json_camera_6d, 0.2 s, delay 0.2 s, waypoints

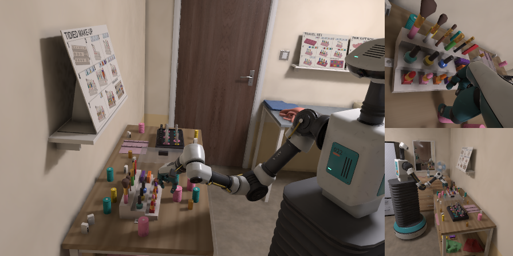R -101 243 1092, -6 88 48, -83 -30 46, 19, tips 15 23 124, 15 71 126, 6 43 74, -10 40 65, -21 39 59. Base. Camera 751, 8 -92 -39
{"arm": {"position": [-0.101, 0.243, 1.092], "rotation": [-0.548, 0.372, -0.749, -0.835, -0.303, 0.460], "gripper": 0.019, "thumb": [0.015, 0.023, 0.124], "index": [0.015, 0.071, 0.126], "middle": [0.006, 0.043, 0.074], "ring": [-0.010, 0.040, 0.065], "little": [-0.021, 0.039, 0.059]}, "base": [0.000, 0.000, 0.000]}

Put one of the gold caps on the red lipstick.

{"arm": {"position": [-0.101, 0.244, 1.087], "rotation": [-0.548, 0.374, -0.748, -0.835, -0.304, 0.459], "gripper": 0.020, "thumb": [0.015, 0.022, 0.124], "index": [0.015, 0.070, 0.125], "middle": [0.006, 0.043, 0.074], "ring": [-0.010, 0.040, 0.066], "little": [-0.021, 0.039, 0.059]}, "base": [0.033, 0.069, -0.154]}
